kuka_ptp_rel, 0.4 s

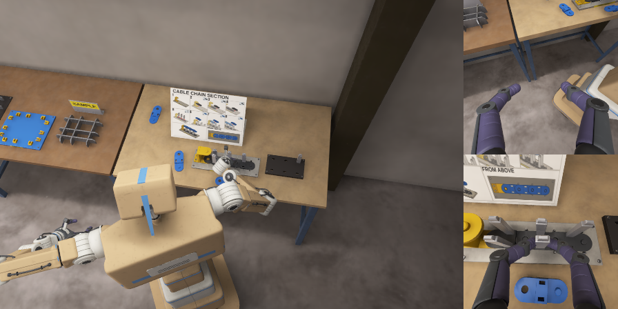R joints -3 38 -22 112 7 -74 148, 409 -412 101, 54 -33 -77, -51 -86 1, 13, tips 0 -14 144, 0 16 146. L joints 4 104 -60 128 4 4 149, 279 363 190, 48 -50 -72, -72 -70 0, 68, tips 0 43 146, 0 -42 147. Torso joints 667. Base. Camera -540 -95 1895, 47 -17 -87, -36 -93 -1

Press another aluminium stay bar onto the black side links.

R: PTP_REL {A1 0.32, A2 -0.60, A3 -0.64, A4 -1.28, A5 1.74, A6 0.88, A7 -1.57}
R: GRIP(0.0)
L: PTP_REL {A1 0.02, A2 0.02, A3 0.05, A4 0.01, A5 -0.05, A6 0.01, A7 0.05}
L: GRIP(68.9)
